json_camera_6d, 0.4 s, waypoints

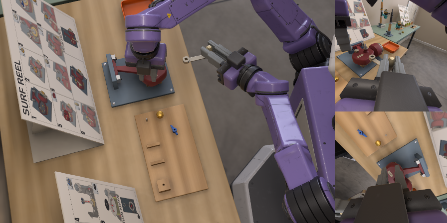R -50 -96 1368, 2 43 90, -99 -11 7, 20. L 107 -160 1366, -69 -56 47, 71 -65 28, 16. Base. Camera 1321, -3 -42 -91
{"right": {"position": [-0.050, -0.096, 1.368], "rotation": [-0.127, 0.898, -0.420, -0.992, -0.106, 0.073], "gripper": 0.020}, "left": {"position": [0.107, -0.160, 1.366], "rotation": [-0.148, -0.524, -0.839, 0.711, -0.646, 0.278], "gripper": 0.016}, "base": [0.000, 0.000, 0.000]}

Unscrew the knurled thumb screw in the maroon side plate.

{"right": {"position": [-0.064, -0.125, 1.383], "rotation": [-0.755, 0.600, -0.265, -0.655, -0.678, 0.333], "gripper": 0.020}, "left": {"position": [0.113, -0.159, 1.365], "rotation": [-0.147, -0.524, -0.839, 0.712, -0.645, 0.278], "gripper": 0.000}, "base": [0.000, 0.000, 0.000]}
